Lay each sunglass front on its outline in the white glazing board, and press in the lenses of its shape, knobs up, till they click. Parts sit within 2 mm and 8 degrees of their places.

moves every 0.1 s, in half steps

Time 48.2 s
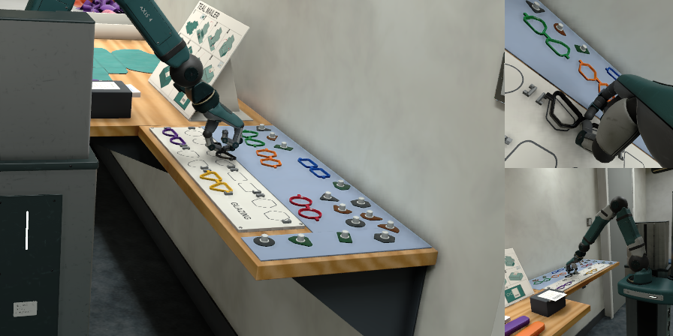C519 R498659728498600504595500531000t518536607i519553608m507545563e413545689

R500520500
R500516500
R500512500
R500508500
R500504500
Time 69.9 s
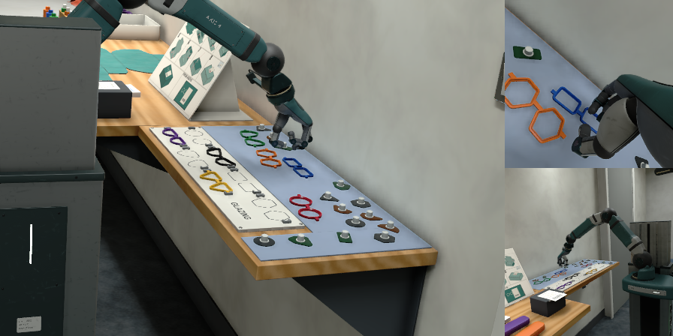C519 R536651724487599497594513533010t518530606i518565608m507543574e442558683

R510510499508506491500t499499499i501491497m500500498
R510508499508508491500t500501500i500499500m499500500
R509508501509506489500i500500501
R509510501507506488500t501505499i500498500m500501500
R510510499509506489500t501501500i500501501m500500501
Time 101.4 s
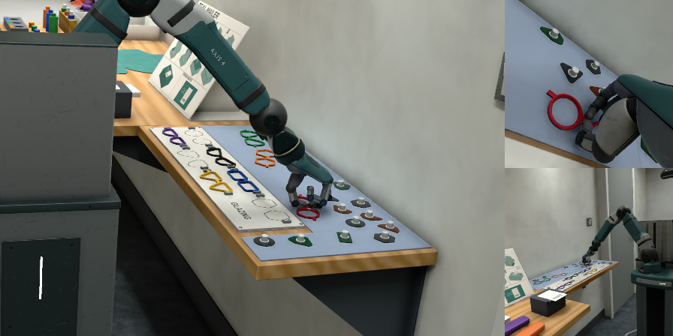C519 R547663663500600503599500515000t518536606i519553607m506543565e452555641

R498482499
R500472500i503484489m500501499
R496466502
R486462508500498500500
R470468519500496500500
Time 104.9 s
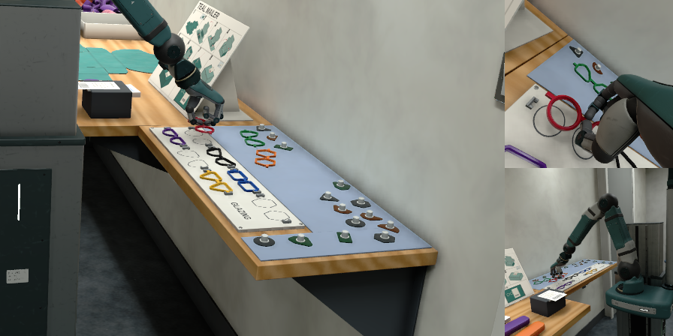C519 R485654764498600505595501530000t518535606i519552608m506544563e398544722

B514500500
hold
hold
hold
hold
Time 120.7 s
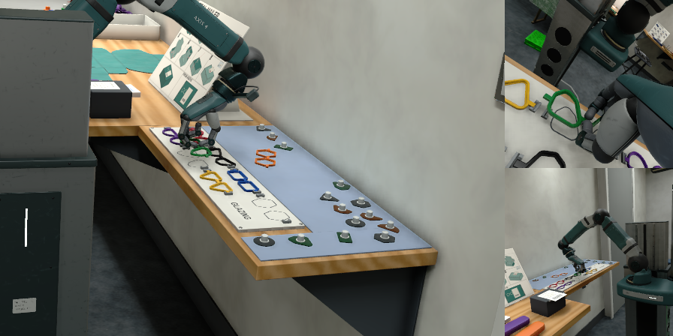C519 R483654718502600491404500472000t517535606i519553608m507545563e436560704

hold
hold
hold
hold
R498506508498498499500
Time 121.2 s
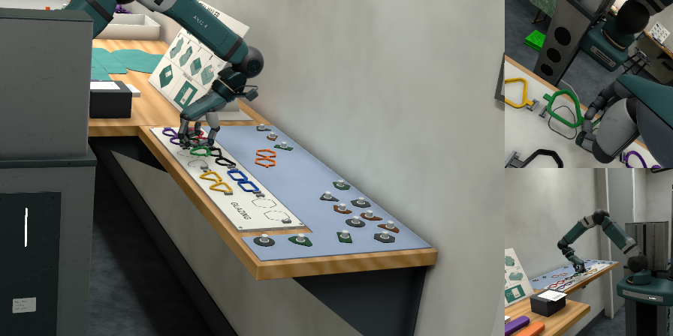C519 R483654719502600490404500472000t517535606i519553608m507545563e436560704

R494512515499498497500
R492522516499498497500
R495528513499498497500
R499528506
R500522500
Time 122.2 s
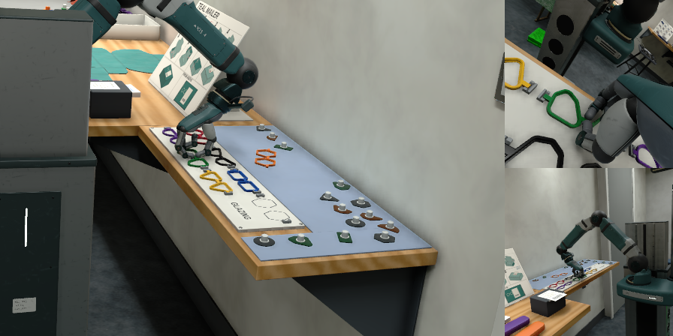C519 R481662722505599490404501471000t517535606i519553608m507545563e438562707

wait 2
R500502500t501509495i502491494
R500500500t500499500i500499500
Rt500498500i500502500
Rt500495501i500505500
Rt500491501i499513500m500500502
Rm500500506
Rt500494501i499507500m500498507
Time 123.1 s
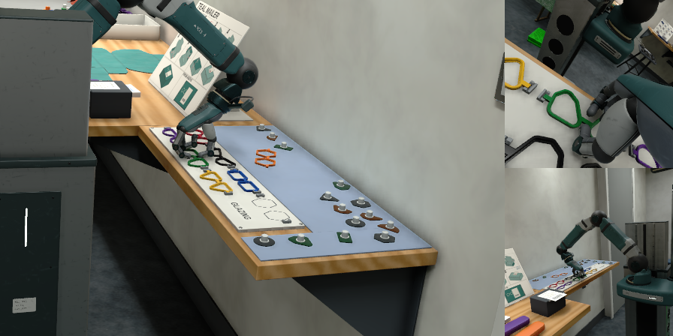C519 R481662722505599490404501471011t517527607i518563608m507544565e438562707

Rt500497500i499503500m500499507
Rm500500505
Rt500502499i500499500m500500504
Rt500506498i501495498m500500501
Rt500510497i501492497m500500497
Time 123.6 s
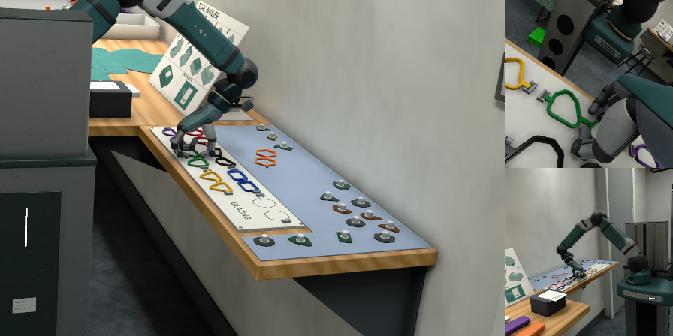C519 R481662722505599490404501471011t517527606i518564607m507543573e438562707

Rt501510497i502491496m500500497
R500494500t500499502i499504502m500500502
R500486500t500495502m500500502
R500474500m500500502
R500466500498502499500m500500501
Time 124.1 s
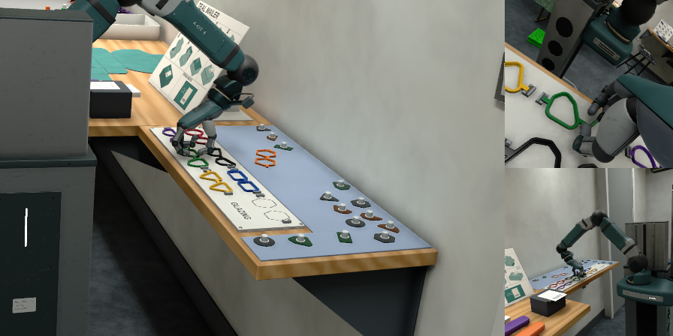C519 R481659722504599490404501471009t518530606i518564608m507543573e437561707

R499464502497508493500
R497466501493514489500i500499500
R497472501490522482500t500502500i500497499
R496476502488530477500t500501500i500499499
R496476502487536471500t500503499i500497499m500500499
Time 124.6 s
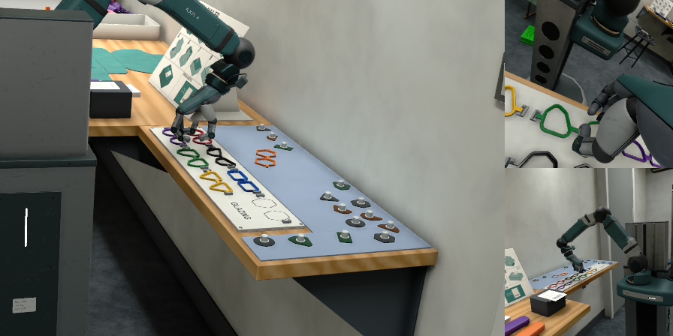C519 R481651722515597481402513486008t518530606i518563607m507543574e430556705

R496476502488542470500t500501500i500500501m500500501
R498478503489546468500
R498478503491548469500t500499501
R499476502494548471500i500501500
R500476500496550472500
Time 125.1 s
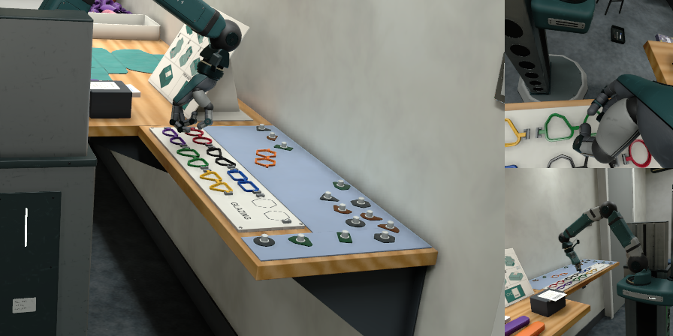C519 R481645723530588463411540524008t518530606i518563608m507543575e421550701

R500478500498550473500
R501480503499552474500
R502484501501554475500
R502488501503554476500
R502492501505554475500
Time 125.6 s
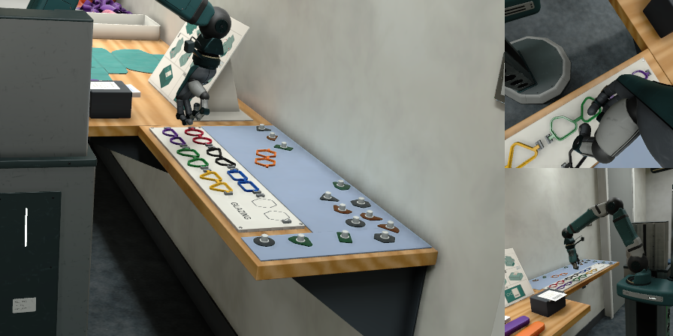C519 R481639723528581448444558560008t518530606i518564608m507543575e413546697

R503496499507556476500
R512500496509558477500
R523502493511560478500
R538506488511564481500
R552510482514566480500
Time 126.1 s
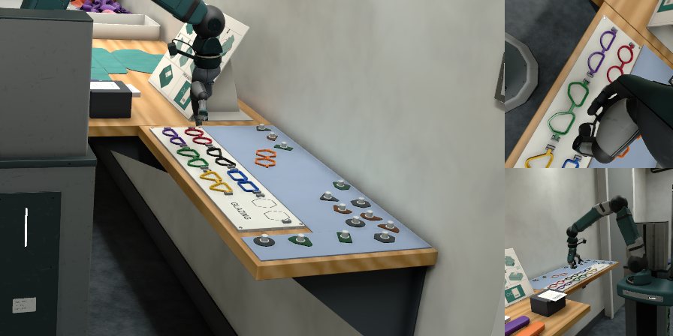C519 R485640721513581443496558582008t518530606i518564608m507543575e410545693

R568516475516568481500
R578518470518570481500
R585522467520570482500
R586522465520568482500
R586524465523566481500
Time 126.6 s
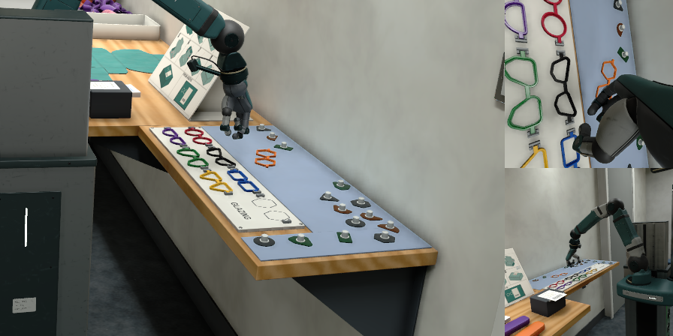C519 R505645714493589456556540572008t518530606i518564608m507543575e419548692

R585524462524566479500
R584524461526564480500
R583524463526562480500
R582524465528558480500
R578522463528554480500
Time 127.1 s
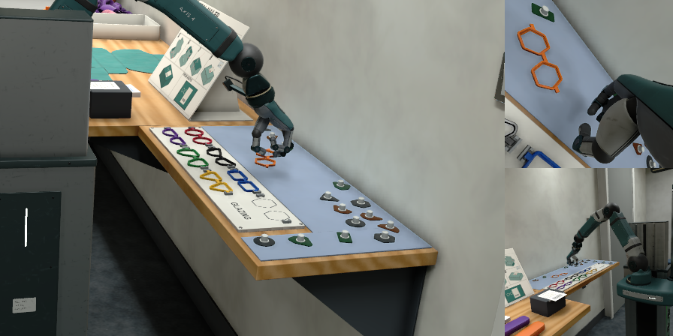C519 R527651706491598484593514534008t518530606i518564608m507543575e430553689

R566520467525546482500
R552516475521536485500
R536512482515524490500
R522508487509514493500
R510504494505506496500
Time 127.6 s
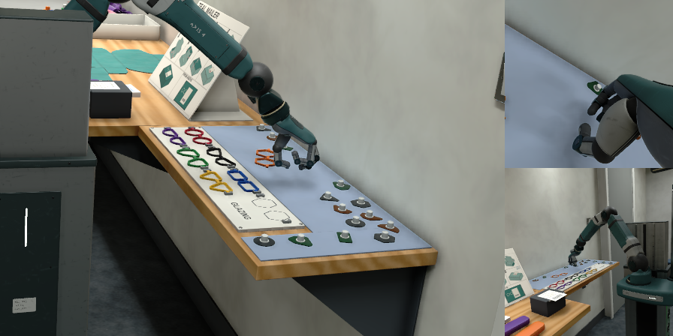C519 R540655701499600503600500506008t518530606i518564608m507543575e436557687

R502502497501502498500
hold
hold
B501500500
B509500500
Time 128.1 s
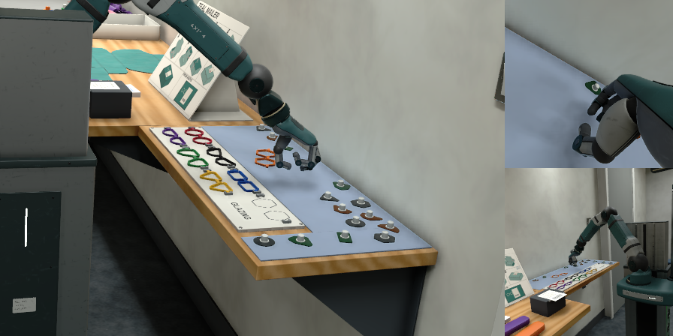C519 R540655701500600503600500505008t518530606i518564608m507543575e437557687

B523500500
B538500500
B550500500
B555500500
B555500500
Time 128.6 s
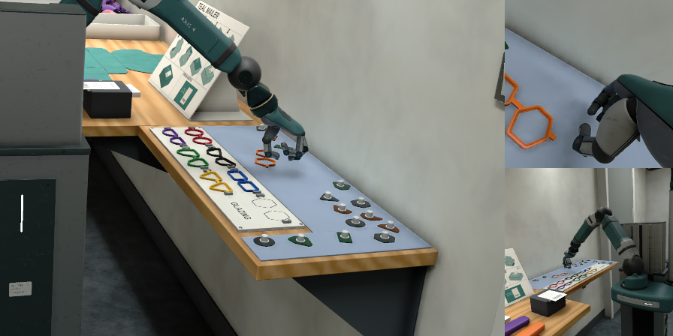C519 R533655720500600503600500505008t518530606i518564608m507543575e429557706

R500500500 B548500500
B537500500
B521500501
hold
hold
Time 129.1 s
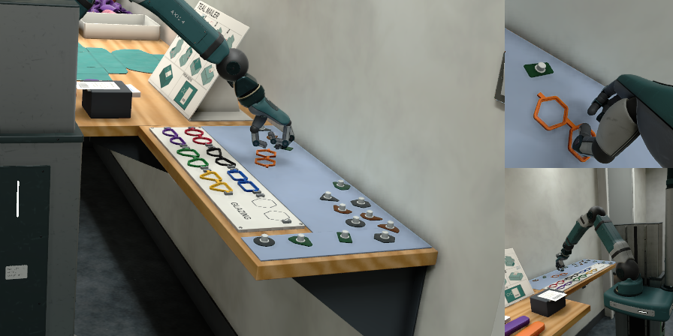C519 R527655736500600503600500505008t518530606i518564608m507543575e423557722

hold
hold
hold
hold
hold
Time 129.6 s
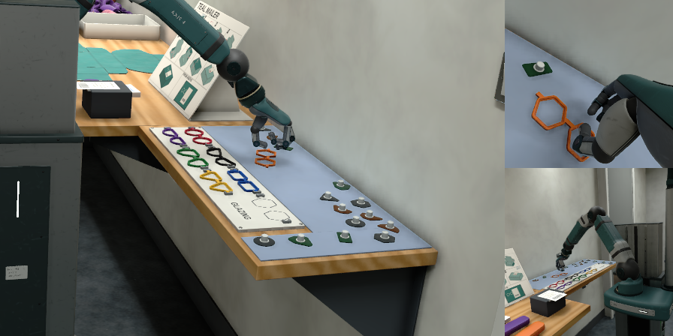C519 R527656735500600503600500505008t518530606i518564608m507543575e424557722

R501500491500502500500
R504500477502506501500
R507500460504512500500
R508500451504516500500
R508502456504514500500
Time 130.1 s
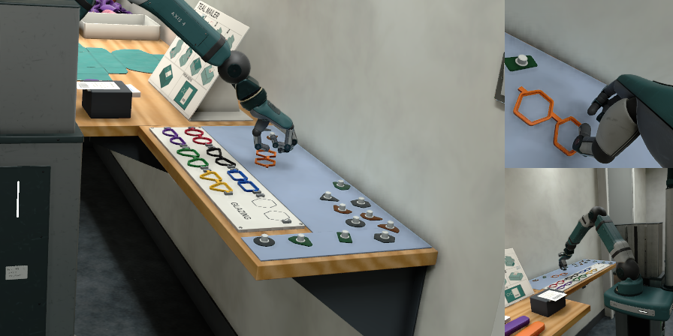C519 R529656728500600505600500497008t518530606i518564608m507543575e424557719

R507502469502508501500
R503500483500504500500
hold
hold
hold
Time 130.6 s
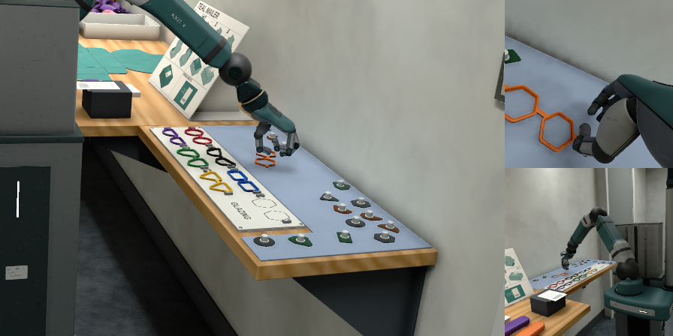C519 R529656724500600506600500493008t518530606i518564608m507543575e425558718

B501500500
B510500500
B523500500
B533500500
B532500501
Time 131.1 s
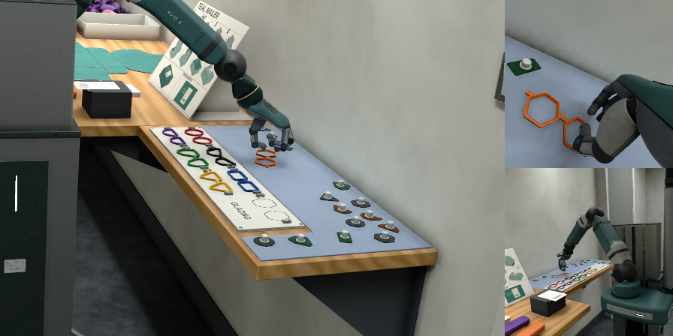C519 R526656732500600506600500493008t518530606i518564608m507543575e422558726

B519500501
hold
hold
hold
hold
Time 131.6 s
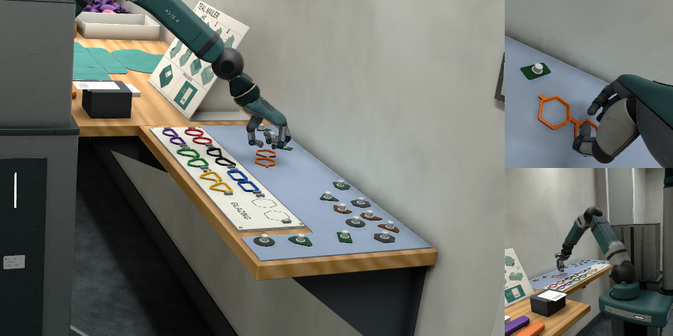C519 R525656736500600506600500493008t518530606i518564608m507543575e420558730

hold
R504502505
R508506510500498500500
R510514511
R507520509
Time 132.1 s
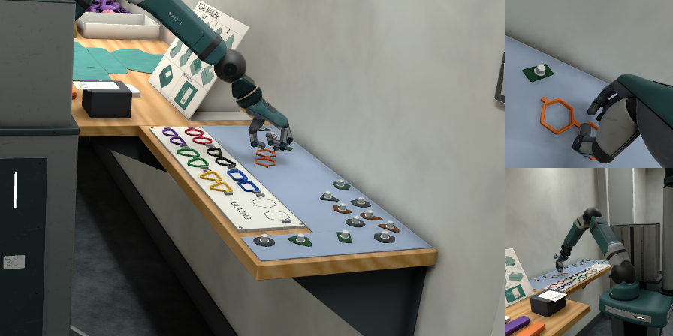C519 R526658738500600506600500494008t518530606i518564608m507543575e422559731

R503524507
R501526503
R500526500
R500522500
R500516500
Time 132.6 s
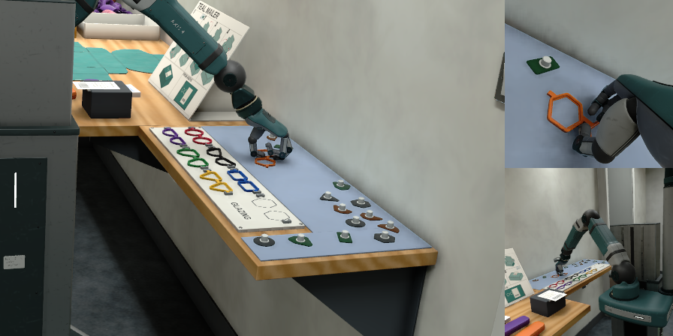C519 R527663739501600507600500494008t518530606i518563607m507543575e425561731

R498510499
R500510500
Rt500505500i500496500
hold
Ri500496501
Ri500496501
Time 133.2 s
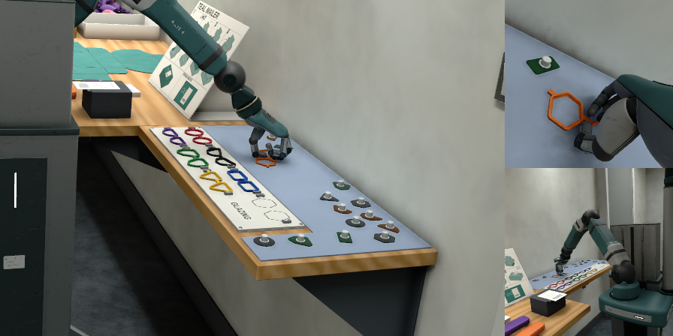C519 R527664739501600507600500494003t518534606i518560607m507543575e425562731

R497510501i500496501
Rt500497501i501496501
Rt500496501i500496501
Ri500496501
Ri500496501
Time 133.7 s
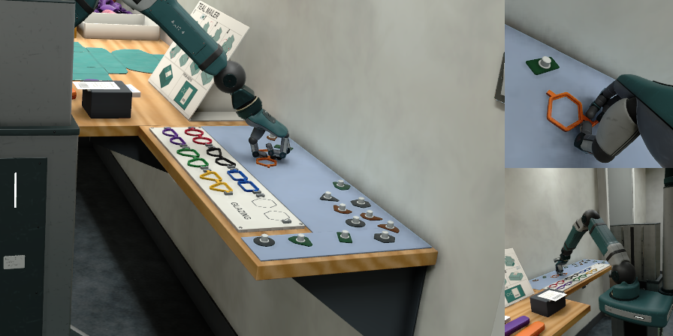C519 R527664739501600507600499494001t518533606i519555607m507543575e425562731

Ri500496501
Rt500502499i500498499m500500499
Rt501510496i501493496m500500497
Rt502516492i503488491
Rt502517491i503486490m500500497
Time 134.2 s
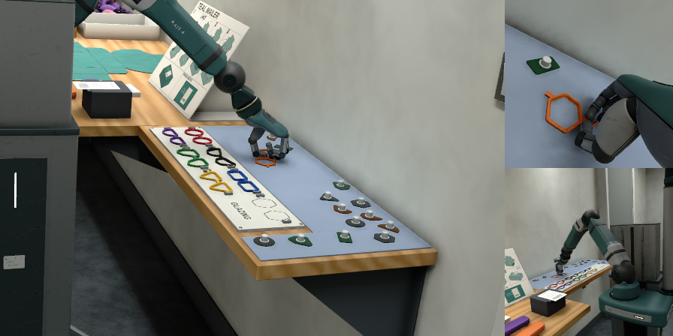C519 R527664739501600507600499494000t518535605i519553607m507543572e425562731

Rt502517491i503485490m500500497
Rm500500497
Ri503484490m500500497
Rm500500497
hold
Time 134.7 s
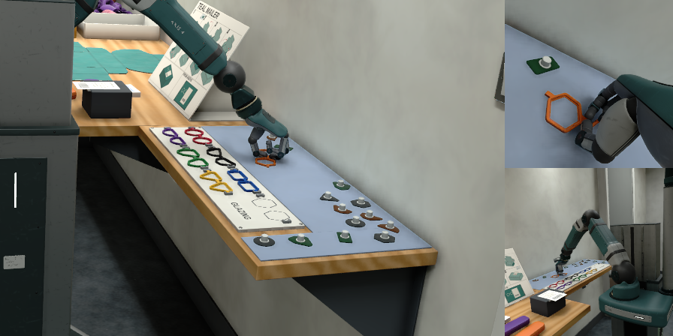C519 R527664739501600507600500494000t518536605i519553607m507543568e425562731

R498508499i503484489m500500497
R498506499
R498502499m500500497
R498496499
R498486499
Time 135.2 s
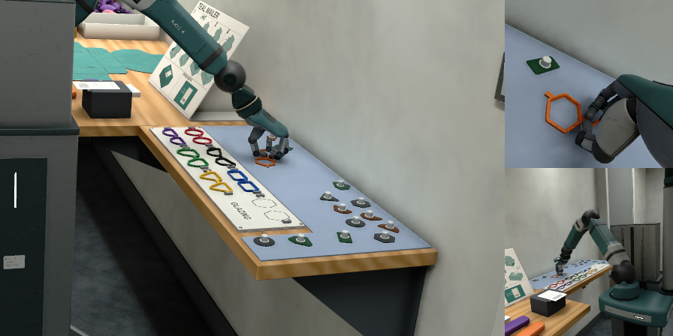C519 R527663739500600507600500494000t518535606i519553607m507543564e425561731

R500476500m500501499
R498468503500500500500
R494464506
R483466513500496500500
R469476525498492499500
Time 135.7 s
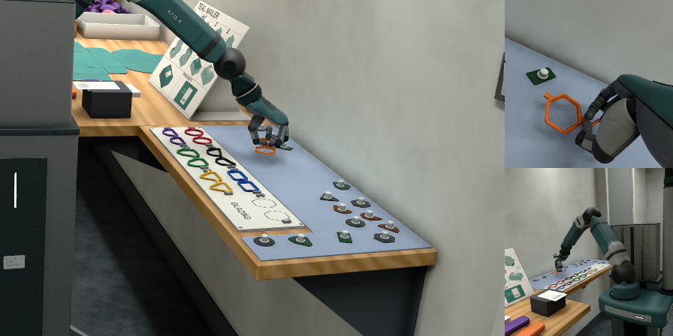C519 R525655740500600507600500495000t518535606i519553608m507544563e420558731

R452488541497490501500
R437496555497486501500
R425498563497484501500
R420500568497482501500
R420500571497480501500
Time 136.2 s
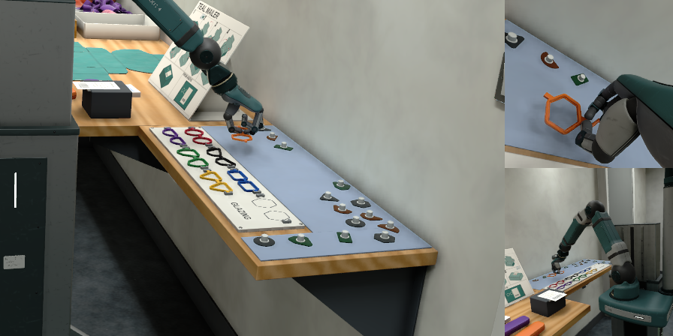C519 R508654754500600504600500509000t518535606i519553608m507544563e408551735

R420500571497478501500
R419500570497478501500
R420500571497478501500
R425500567497478501500
R434500561500482500500
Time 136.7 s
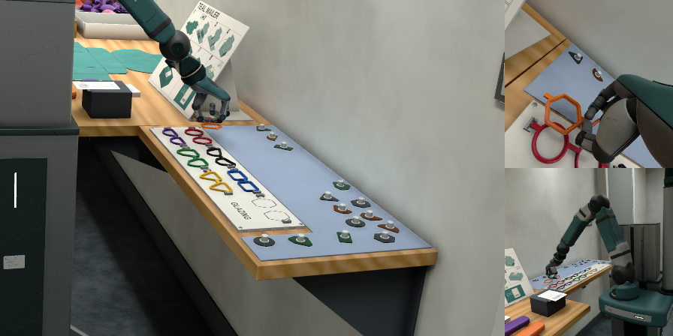C519 R487654771500600501596500529000t518535606i519553608m507544563e396546738

R448500548500486500500
R466500533499490502500
R483500520499494502500
R492500509
hold
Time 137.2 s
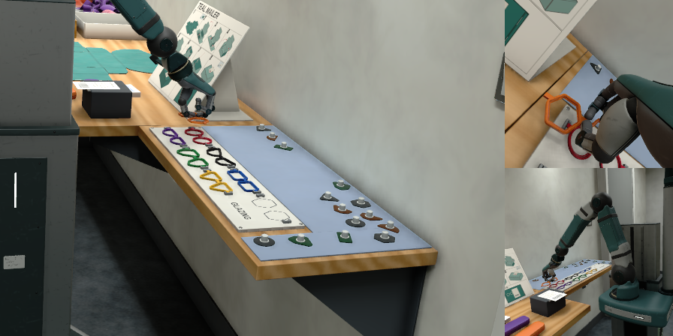C519 R479654778500600501593500536000t518535606i519553608m507544563e391544738

R499500502
hold
hold
hold
B496500500
B489500500
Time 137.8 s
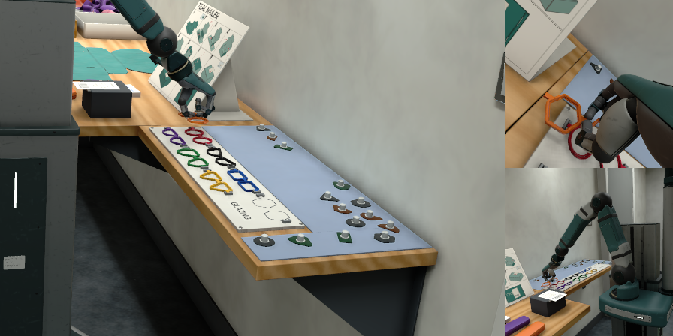C519 R479654777499600501593500536000t518535606i519553608m507544563e392544738

B480500500
B471500500
B464500500
B457500500
B450500500
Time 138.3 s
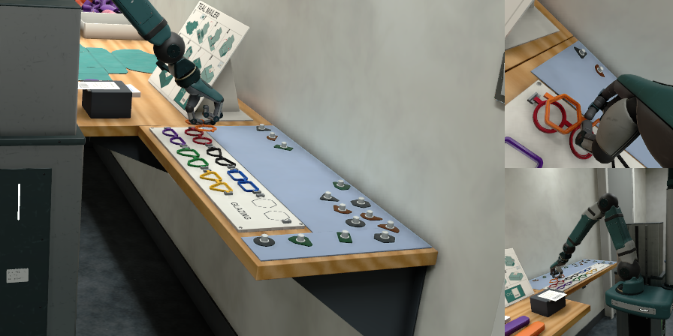C519 R486654760499600501593500536000t518535606i519553608m507544563e397544723

B444500500
B439500500
B435500501
B432500501
B429500500
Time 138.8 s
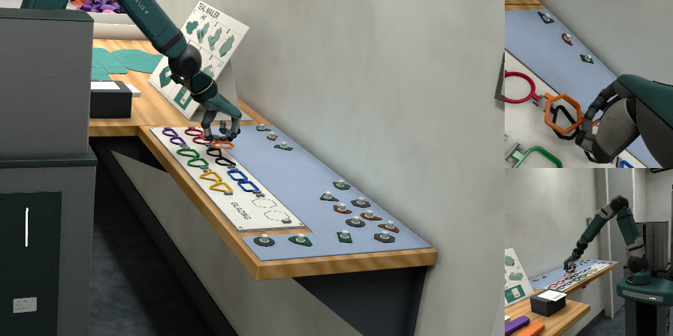C519 R498654729499600501593500536000t518535606i519553608m507544563e409544692

B428500500
B428500500
B428500500
B429500500
B432500501
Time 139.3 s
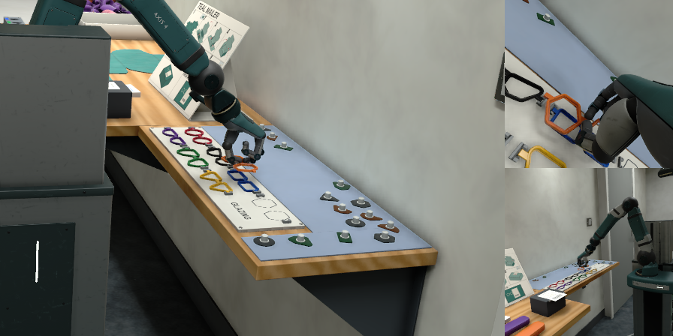C519 R512654693499600501593500536000t518535606i519553608m507544563e423544656

B436500501
B441500500
B445500500
B451500500
B458500500
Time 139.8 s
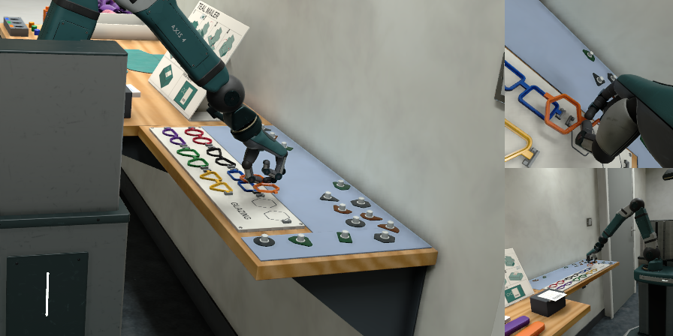C519 R523654665499600501593500537000t518535606i519553608m507544563e434544627

B466500500
B473500500
B481500500
B489500500
hold
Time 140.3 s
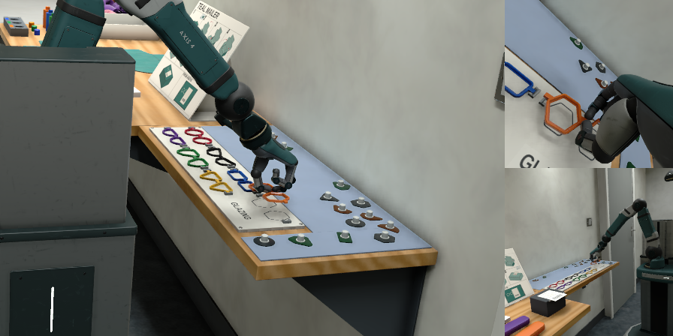C519 R526654655499600501593500537000t518535606i519553608m507544563e439544615

hold
hold
hold
R507506497502506501500
R510512494506510501500
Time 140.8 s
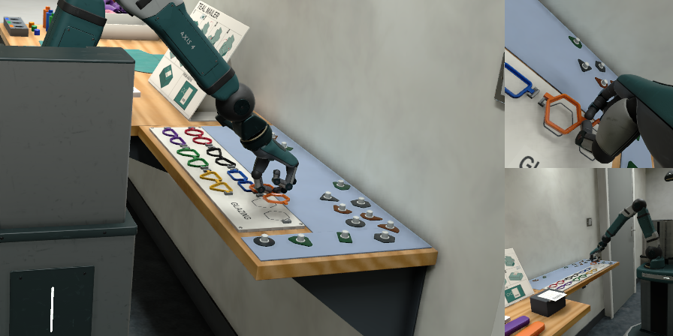C519 R527655655499600502594500534000t518535606i519553608m507544563e439545615

R510522494504508500500
R507528497503504499500
R503528499
R501522498
R499516497
